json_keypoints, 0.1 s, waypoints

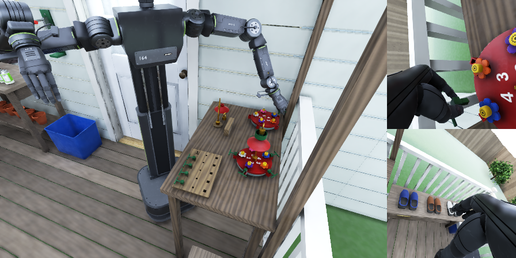R 401 -378 506, 0 0 -100, 99 17 0, 81, tips 13 -10 103, 18 89 104, 3 90 105, -11 90 102, -24 88 86. L 330 664 105, -13 53 -84, -98 4 18, 4, tips 14 -26 105, 14 -49 106, 6 -38 53, -9 -36 47, -18 -35 42. Base. Camera 1029 -237 774, -71 33 -62, 42 91 0
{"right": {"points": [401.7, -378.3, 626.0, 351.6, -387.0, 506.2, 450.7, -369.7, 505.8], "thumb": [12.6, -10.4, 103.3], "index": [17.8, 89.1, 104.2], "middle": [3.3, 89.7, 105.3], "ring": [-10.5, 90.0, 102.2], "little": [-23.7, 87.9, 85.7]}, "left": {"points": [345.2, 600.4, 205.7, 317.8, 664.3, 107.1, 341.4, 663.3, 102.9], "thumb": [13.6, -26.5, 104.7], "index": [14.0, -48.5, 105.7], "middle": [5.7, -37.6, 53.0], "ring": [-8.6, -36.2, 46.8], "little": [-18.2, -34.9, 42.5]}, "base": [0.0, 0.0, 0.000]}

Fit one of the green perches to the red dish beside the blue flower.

{"right": {"points": [402.4, -379.8, 625.3, 352.3, -388.3, 505.5, 451.4, -371.1, 505.0], "thumb": [12.5, -10.3, 103.3], "index": [17.8, 89.0, 104.3], "ring": [-10.6, 89.9, 102.2]}, "left": {"points": [317.5, 621.4, 202.0, 302.8, 687.0, 102.2, 322.4, 684.1, 99.4], "thumb": [13.8, -36.2, 101.5], "index": [15.3, -38.6, 102.4], "middle": [5.7, -37.1, 53.6], "ring": [-7.9, -34.7, 47.2], "little": [-17.7, -34.4, 42.9]}, "base": [-0.5, 0.6, 0.000]}
